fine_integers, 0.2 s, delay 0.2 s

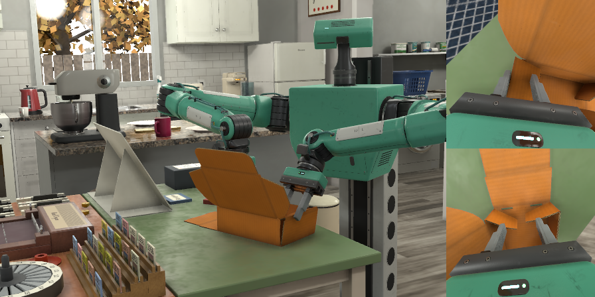R 532 -78 77, 1 1 -100, -100 1 -1, 60. L 566 116 77, 66 -4 -75, -1 -100 5, 41. Base. Camera 1717 887 457, -75 -64 -15, -65 76 -4
53157,-7822,7713,-22047,22160,9,6045,56558,11616,7667,28976,125,10849,4084,0,0,0

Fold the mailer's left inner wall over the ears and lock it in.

52843,-8983,7340,-21525,22820,174,6072,56631,11802,7409,29102,103,10723,4065,-4,0,-2
